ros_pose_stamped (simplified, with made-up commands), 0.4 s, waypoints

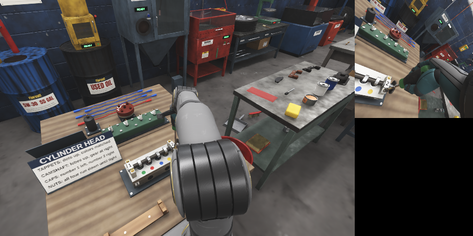R 451 -164 284, 0 -2 -100, 93 -37 1, 22, tips 13 22 104, 20 58 105, 6 56 105. Base. Camera 10 112 753, 64 -41 -65, -54 -84 0
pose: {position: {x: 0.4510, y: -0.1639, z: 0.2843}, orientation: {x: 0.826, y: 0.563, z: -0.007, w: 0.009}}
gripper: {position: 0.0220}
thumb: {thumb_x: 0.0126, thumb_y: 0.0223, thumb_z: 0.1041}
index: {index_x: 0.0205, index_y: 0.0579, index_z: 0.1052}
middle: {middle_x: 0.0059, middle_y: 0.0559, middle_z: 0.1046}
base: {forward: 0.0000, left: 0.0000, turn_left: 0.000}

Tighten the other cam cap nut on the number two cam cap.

pose: {position: {x: 0.4514, y: -0.1654, z: 0.2813}, orientation: {x: 0.683, y: 0.731, z: -0.004, w: 0.007}}
gripper: {position: 0.0071}
thumb: {thumb_x: 0.0158, thumb_y: 0.0488, thumb_z: 0.0939}
index: {index_x: 0.0180, index_y: 0.0415, index_z: 0.0998}
middle: {middle_x: 0.0053, middle_y: 0.0457, middle_z: 0.1006}
base: {forward: 0.0000, left: -0.0001, turn_left: 0.000}
